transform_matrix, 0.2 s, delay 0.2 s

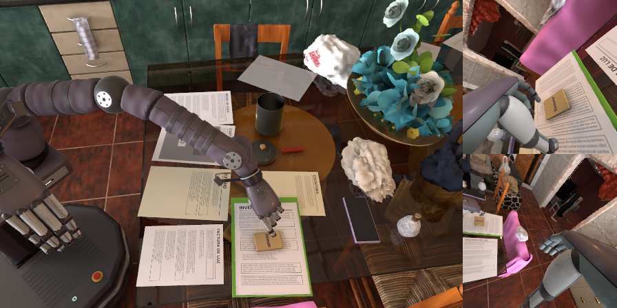R 562 49 417, 0 0 -100, 100 0 0, 114, tips 15 -24 137, 21 109 141, 4 109 141, -13 110 136, -28 111 118. L 807 462 63, 24 18 -95, -83 55 -10, 53, tips 15 6 140, 15 -89 141, 7 -35 80, -9 -32 70, -22 -32 63. Camera 1023 10 968, -39 51 -77, 79 61 0
right matrix: -0.001 1.000 -0.001 0.562 1.000 0.001 -0.002 0.049 -0.002 -0.001 -1.000 0.417; gripper: 0.114; thumb: 0.015 -0.024 0.137; index: 0.021 0.109 0.141; middle: 0.004 0.109 0.141; ring: -0.013 0.110 0.136; little: -0.028 0.111 0.118
left matrix: -0.500 -0.832 0.240 0.807 -0.818 0.545 0.185 0.462 -0.285 -0.104 -0.953 0.063; gripper: 0.053; thumb: 0.015 0.006 0.140; index: 0.015 -0.089 0.141; middle: 0.007 -0.035 0.080; ring: -0.009 -0.032 0.070; little: -0.022 -0.032 0.063

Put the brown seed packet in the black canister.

right matrix: -0.001 1.000 -0.001 0.562 1.000 0.001 -0.001 0.049 -0.001 -0.001 -1.000 0.417
left matrix: -0.657 -0.707 0.263 0.828 -0.673 0.707 0.217 0.435 -0.339 -0.034 -0.940 0.063
